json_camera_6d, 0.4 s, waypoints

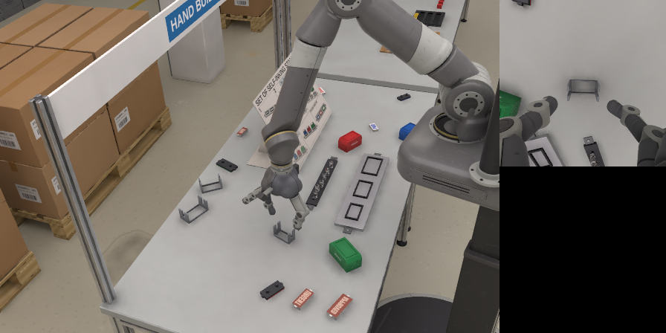R 101 144 1587, 7 79 61, -72 -37 58, 74, tips 0 -50 176, 30 125 157, 0 47 179, -30 125 157. Base. Camera 2028, -7 -79 -60
{"arm": {"position": [0.101, 0.144, 1.587], "rotation": [-0.686, 0.482, -0.546, -0.724, -0.375, 0.579], "gripper": 0.074, "thumb": [0.000, -0.050, 0.176], "index": [0.030, 0.125, 0.157], "middle": [0.000, 0.047, 0.179], "ring": [-0.030, 0.125, 0.157]}, "base": [0.000, 0.000, 0.000]}

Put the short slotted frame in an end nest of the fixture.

{"arm": {"position": [0.101, 0.173, 1.610], "rotation": [-0.671, 0.489, -0.557, -0.738, -0.365, 0.567], "gripper": 0.074, "thumb": [0.000, -0.050, 0.176], "index": [0.030, 0.125, 0.157], "middle": [0.000, 0.048, 0.179], "ring": [-0.030, 0.125, 0.157]}, "base": [0.000, 0.000, 0.000]}
